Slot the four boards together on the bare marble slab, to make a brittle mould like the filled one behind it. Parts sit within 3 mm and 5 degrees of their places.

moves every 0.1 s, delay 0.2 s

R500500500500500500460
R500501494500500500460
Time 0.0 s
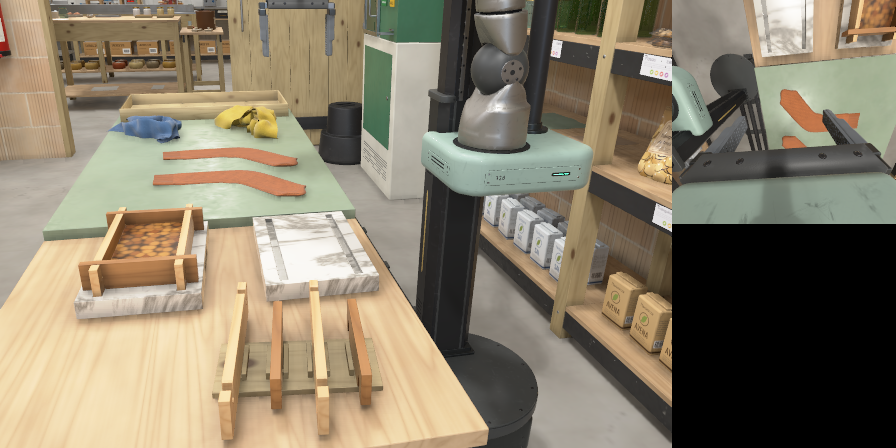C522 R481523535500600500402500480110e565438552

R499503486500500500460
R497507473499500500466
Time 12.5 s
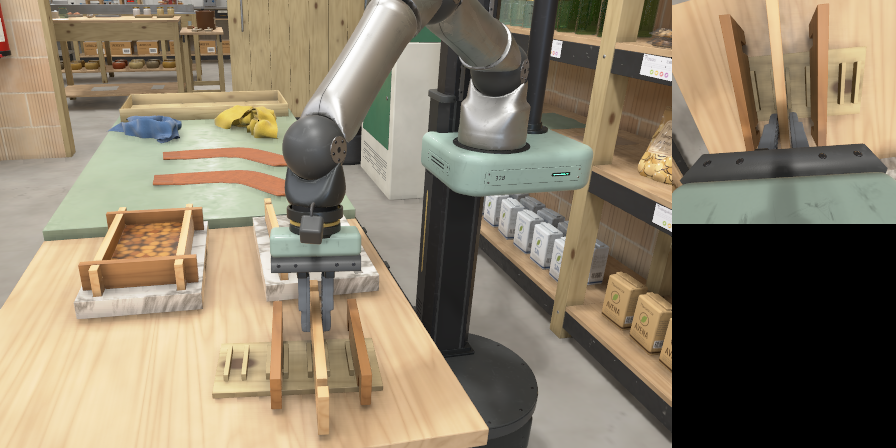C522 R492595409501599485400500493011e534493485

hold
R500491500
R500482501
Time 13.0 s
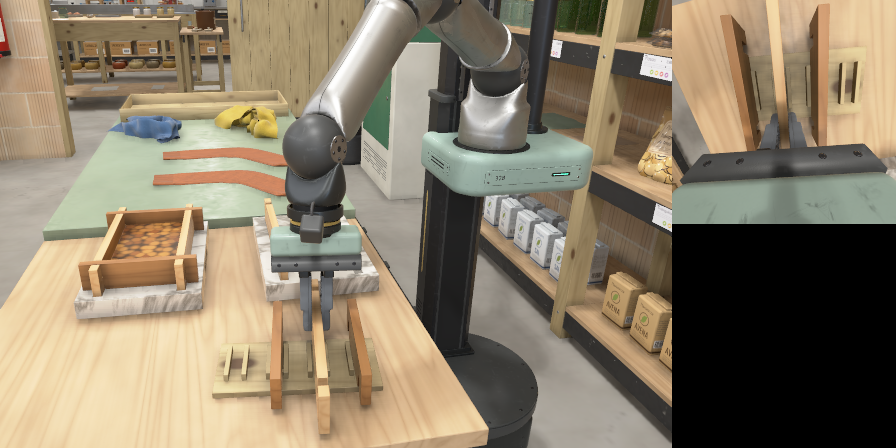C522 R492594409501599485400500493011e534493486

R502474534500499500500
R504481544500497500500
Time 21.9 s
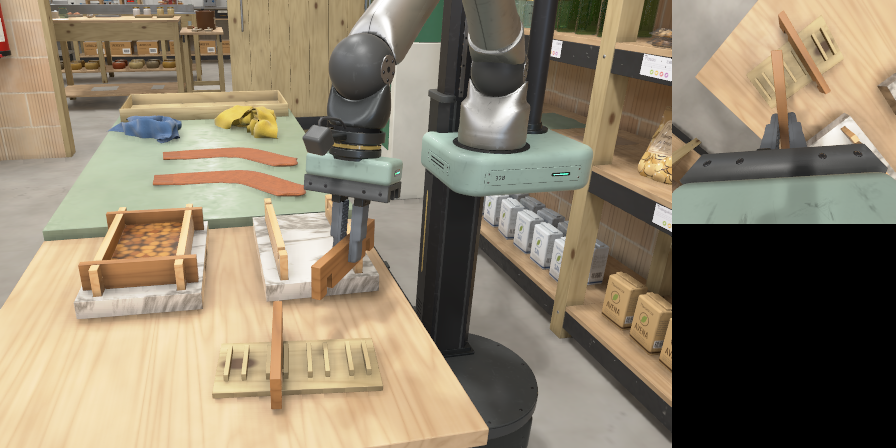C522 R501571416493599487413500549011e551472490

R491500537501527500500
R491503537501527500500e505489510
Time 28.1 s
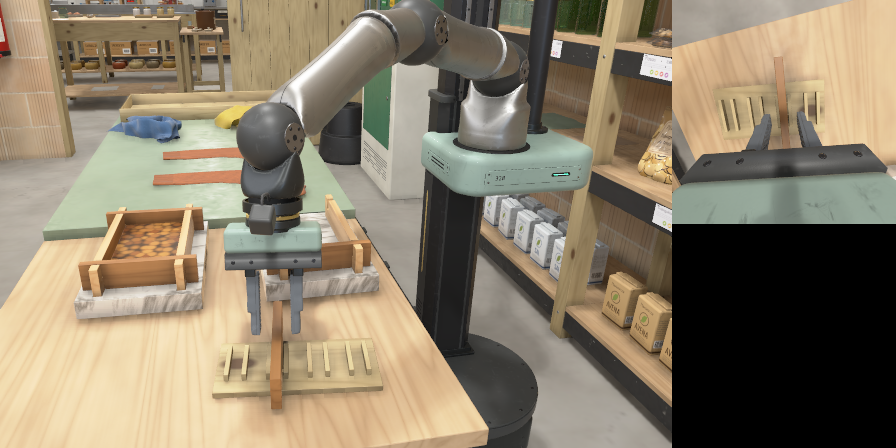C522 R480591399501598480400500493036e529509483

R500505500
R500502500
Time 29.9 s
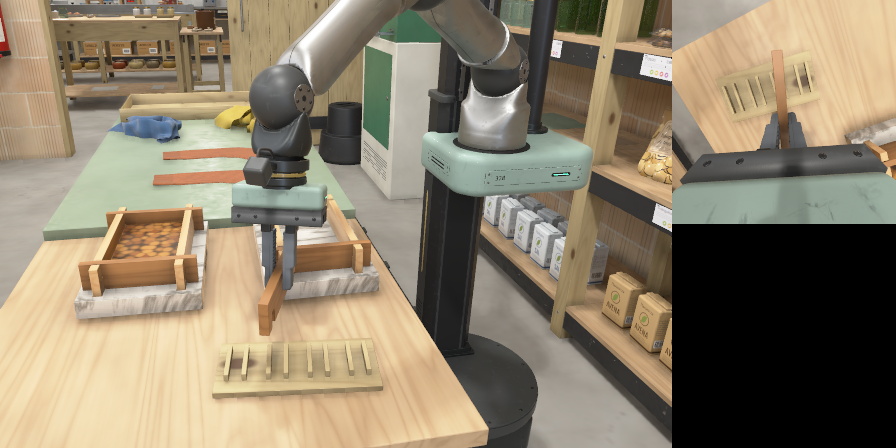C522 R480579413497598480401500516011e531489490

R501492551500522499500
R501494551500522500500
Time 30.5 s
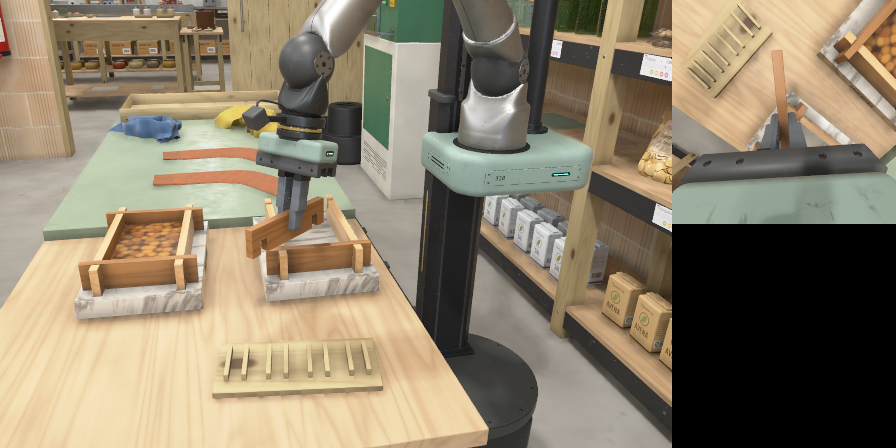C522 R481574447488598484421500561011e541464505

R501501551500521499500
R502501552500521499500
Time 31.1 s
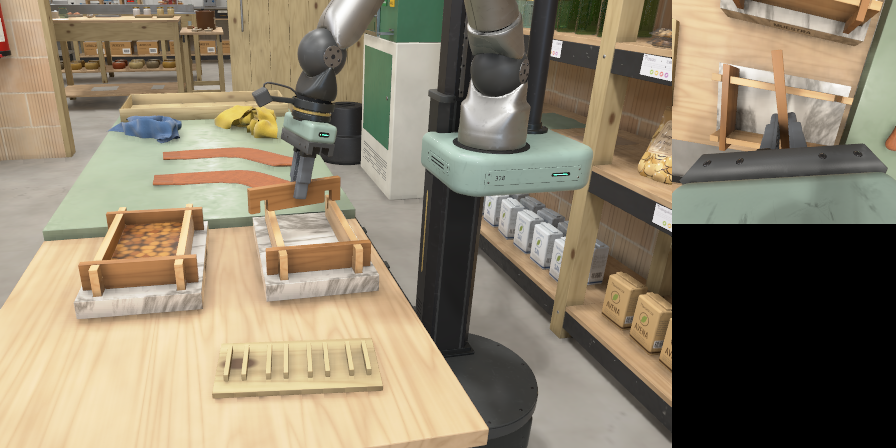C522 R483575481482598492459500591011e549453516

R501506536501510500500
R501505524501505500500
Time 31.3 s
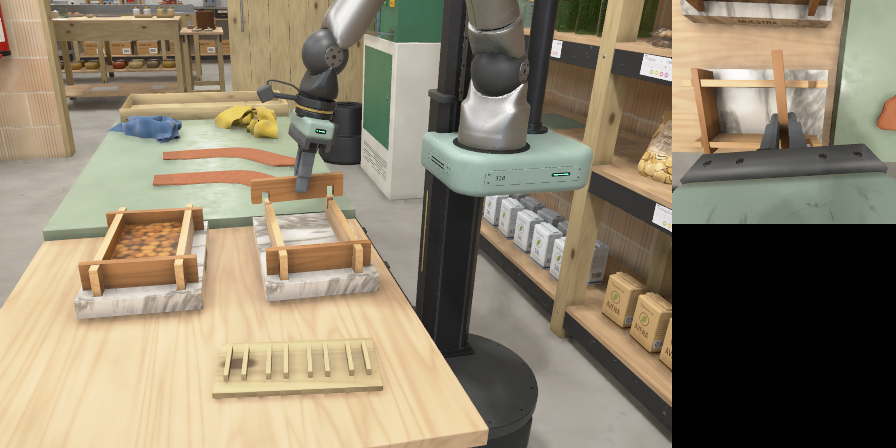C522 R483576492480598494474501596011e550451518

R501505515
R500503507
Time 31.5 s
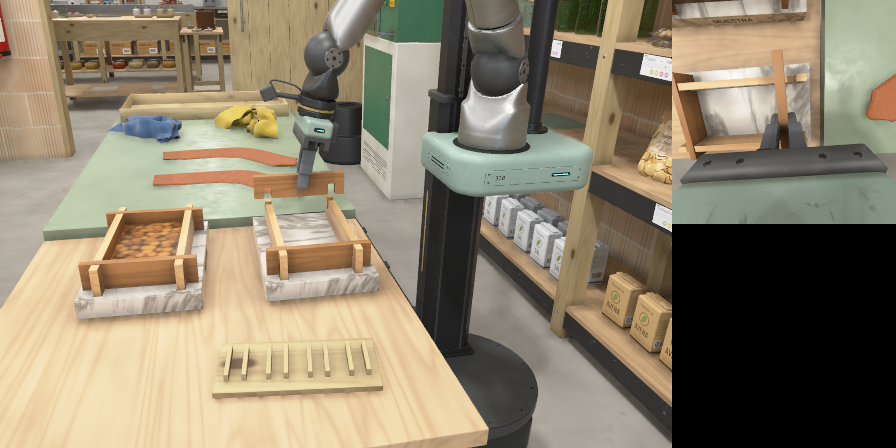C522 R483577498480598496480500598011e550451520

hold
hold
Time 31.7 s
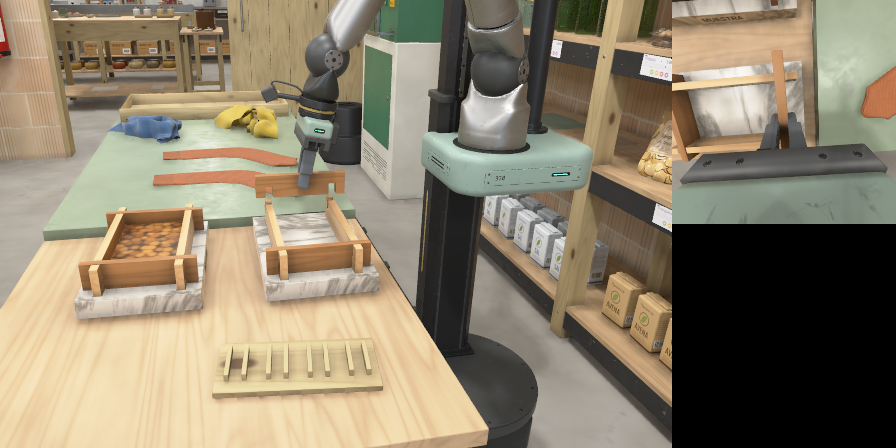C522 R483578501480598496480500598011e549450521

R500505500
R499510500
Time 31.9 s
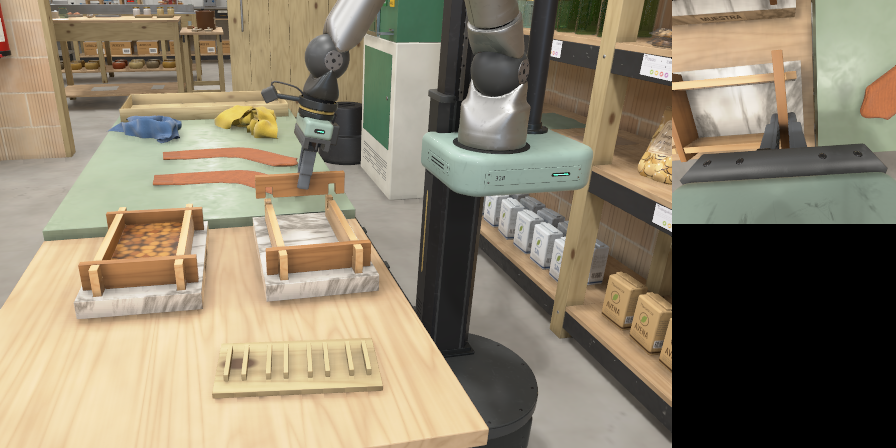C522 R483578501480598496480500598011e549450522

R499515500
R499516500
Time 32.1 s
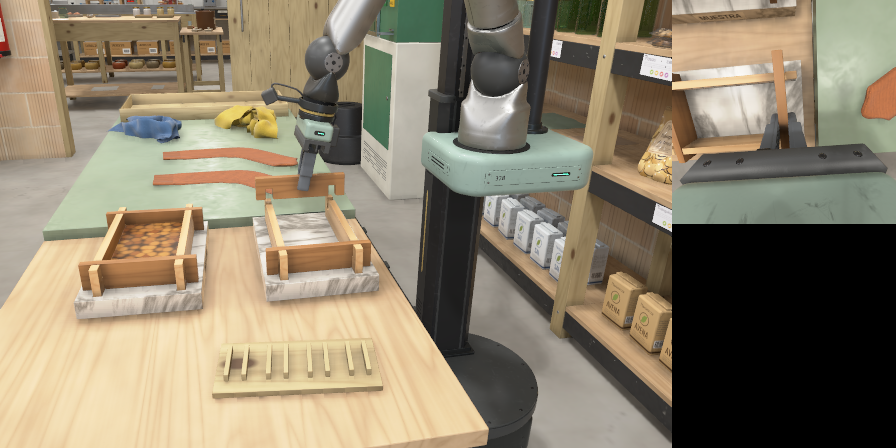C522 R483580501480598496480500598011e549451521

R500515500
R500512500
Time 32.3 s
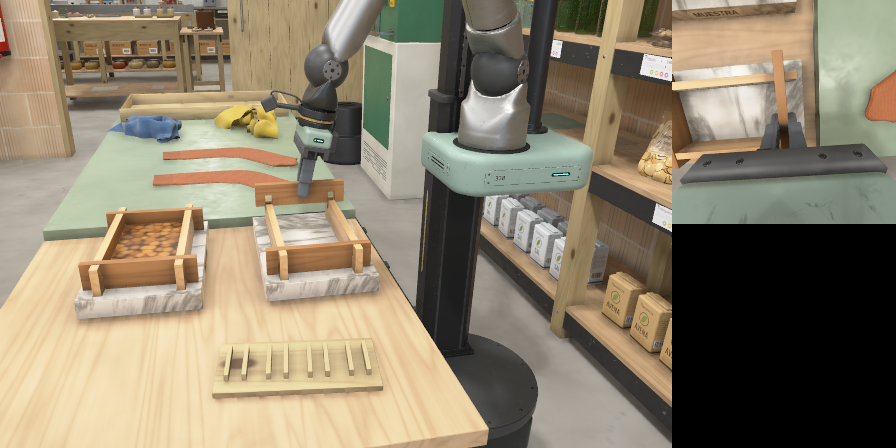C522 R483583501480598496480500598011e546452520

R501512500
R501513500
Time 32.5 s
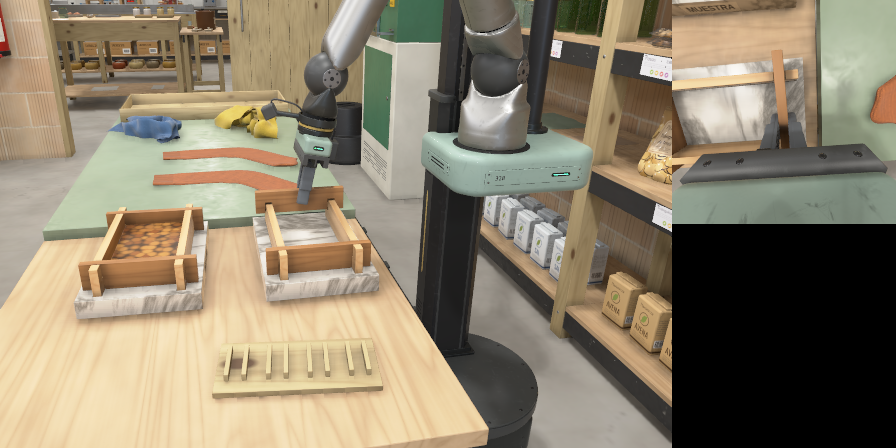C522 R483586501480598496480500598011e544454519

R500511500
R500509500
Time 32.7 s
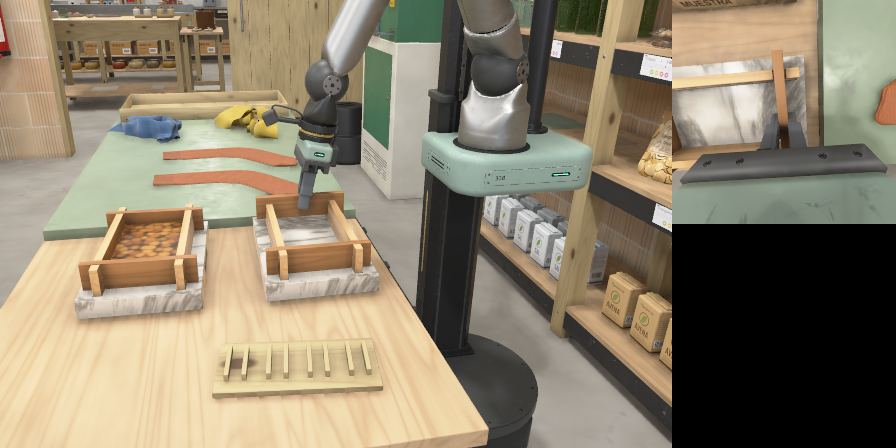C522 R483589501480598496480500598011e542455518

R500505500
hold
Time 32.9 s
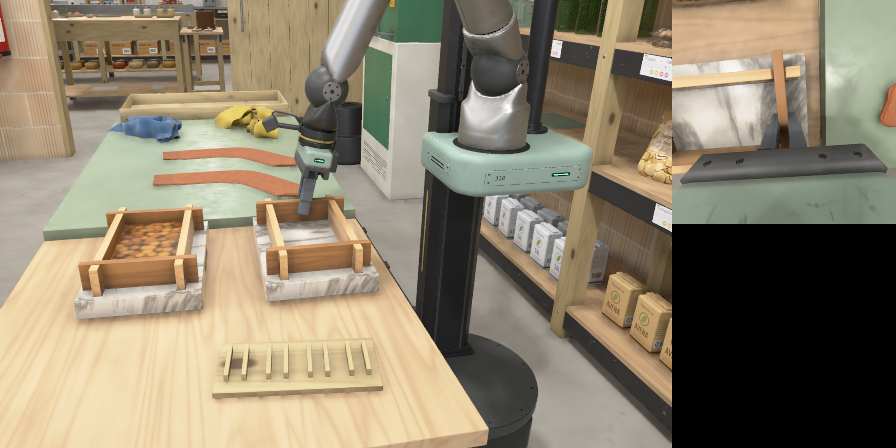C522 R483591501480598496480500598011e541457518

hold
R500503500500500500525
hold
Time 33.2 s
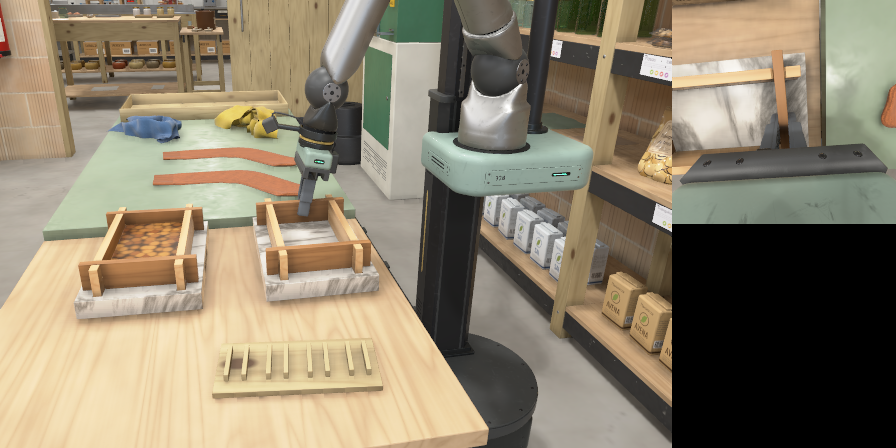C522 R483591501480598496480500598011e540457518

hold
hold
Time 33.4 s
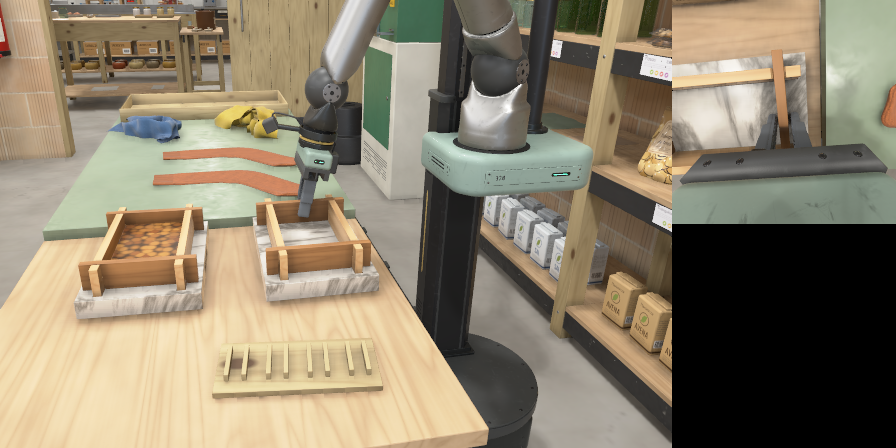C522 R483592501480598496480500598034e540457518

R500495500
R500488500
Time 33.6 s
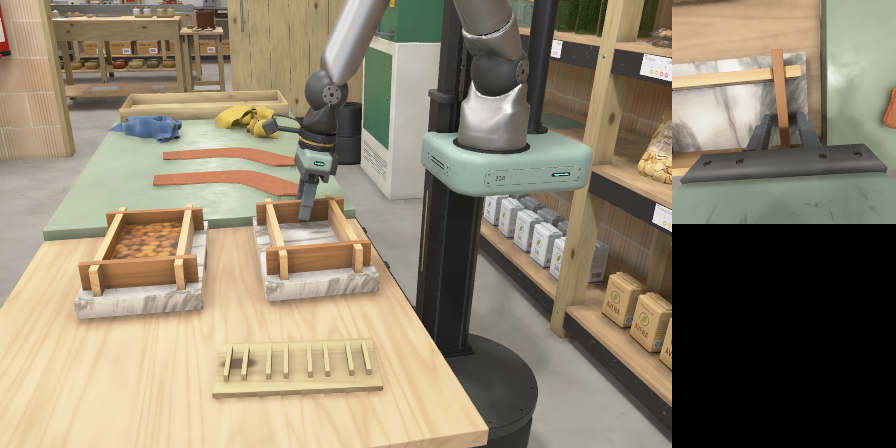C522 R483592501480598496480500598036e540457517

R500478500
R500467499
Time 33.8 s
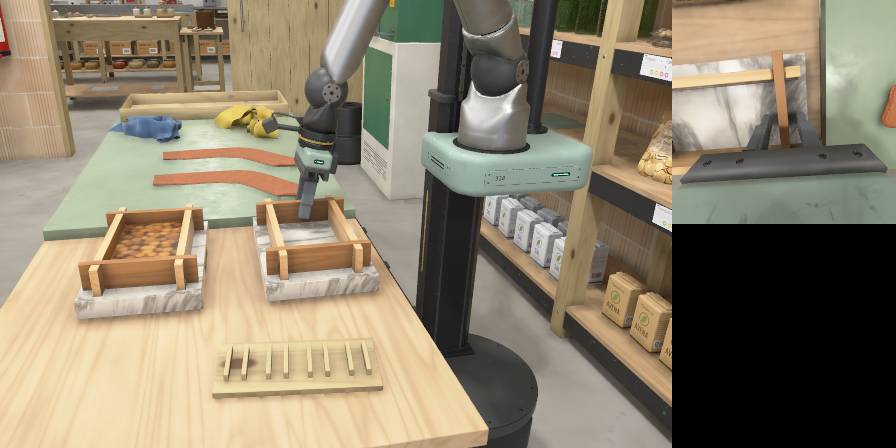C522 R483591501480598496480500598036e540457518

R500460500500500500524
R500456500
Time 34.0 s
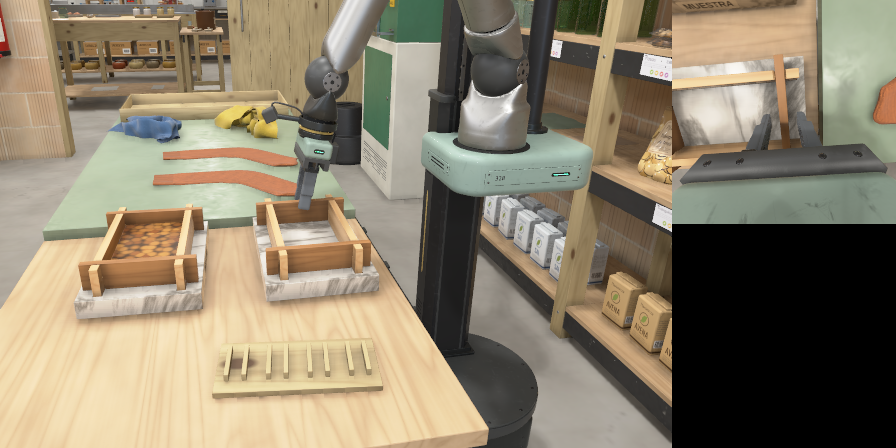C522 R483585501480598496480500598036e543454519

R500458500500500500539
R500464500
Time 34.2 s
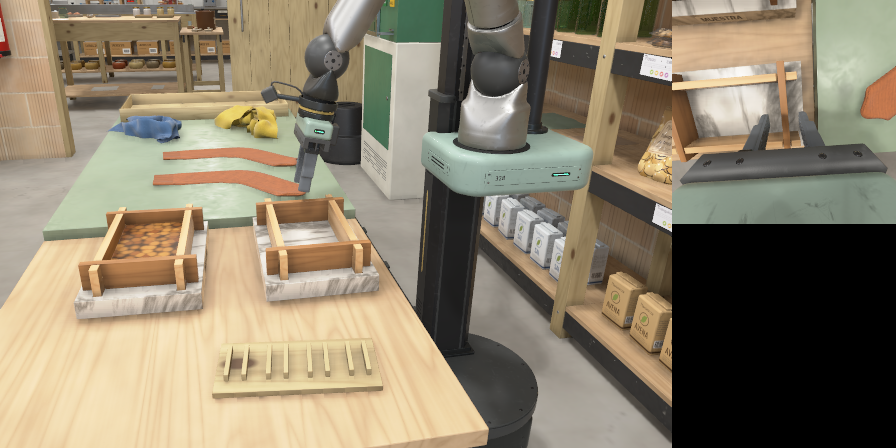C522 R483576501480598496480500598057e549450522

R500473500
R500483500
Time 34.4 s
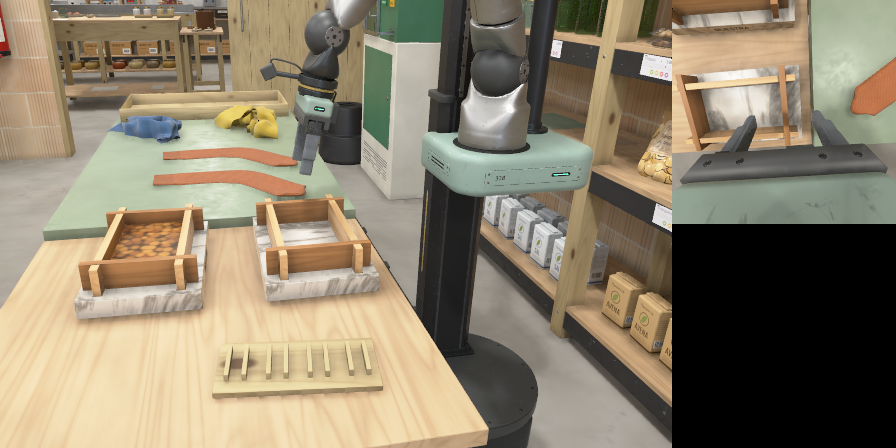C522 R483567501480598496480500598080e555447525

R500492500
hold
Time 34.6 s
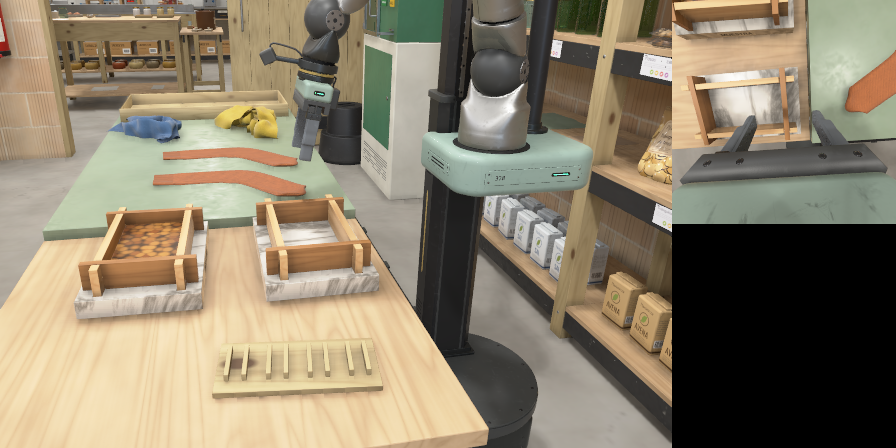C522 R483561501480598496480500598080e558445528

hold
hold
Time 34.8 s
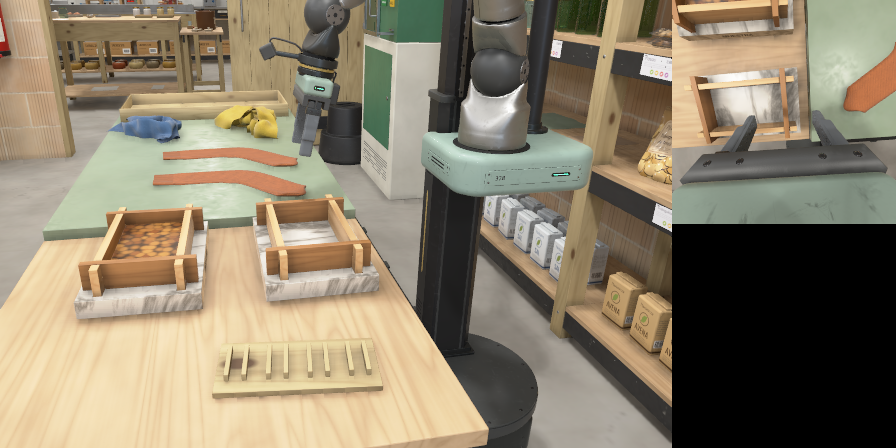C522 R483560501480598496480500598080e559444529

hold
hold
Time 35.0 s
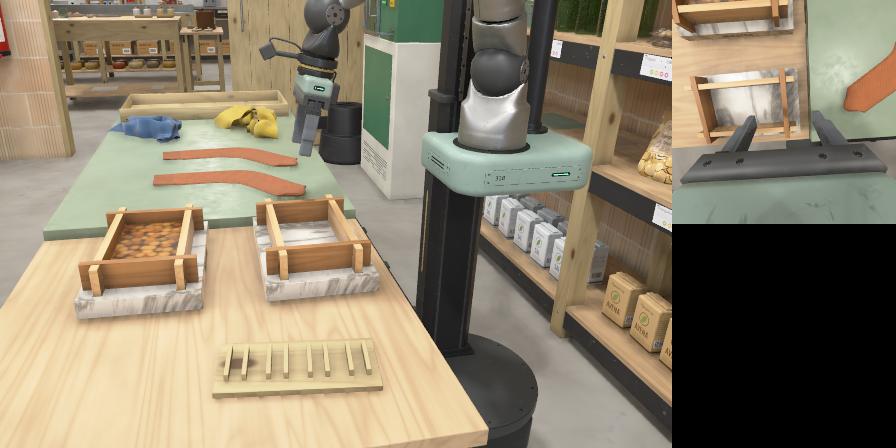C522 R483560501480598496480500598080e559444529

hold
hold
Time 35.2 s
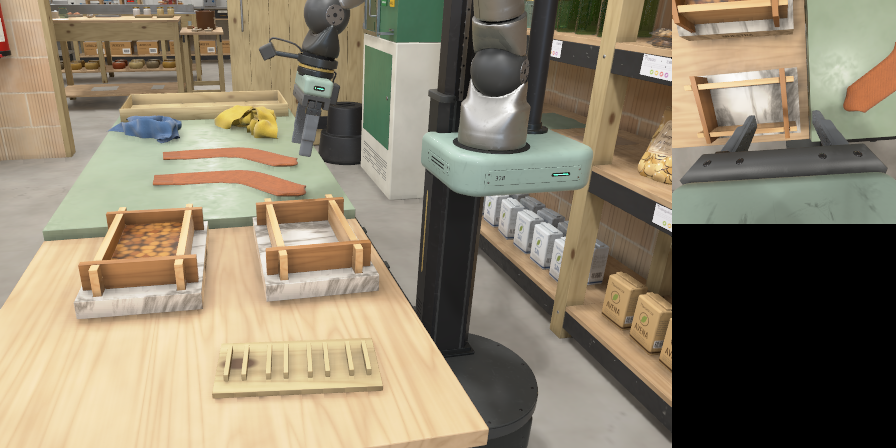C522 R483560501480598496480500598080e559444529

hold
hold
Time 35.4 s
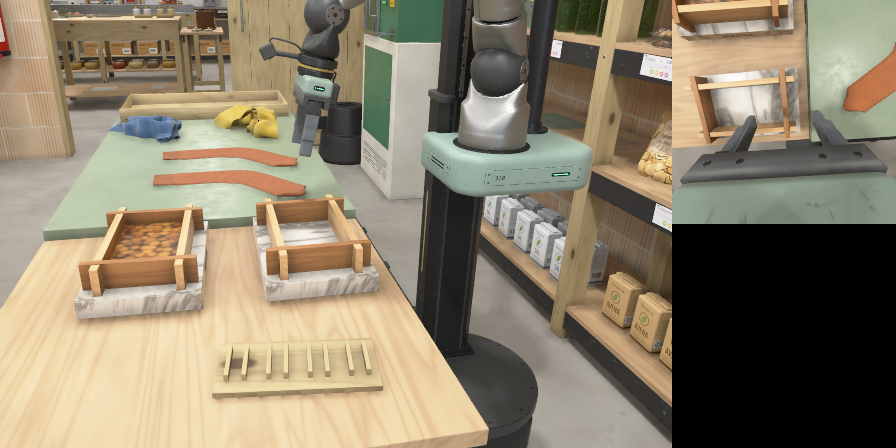C522 R483560501480598496480500598080e559444529

hold
hold
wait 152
done
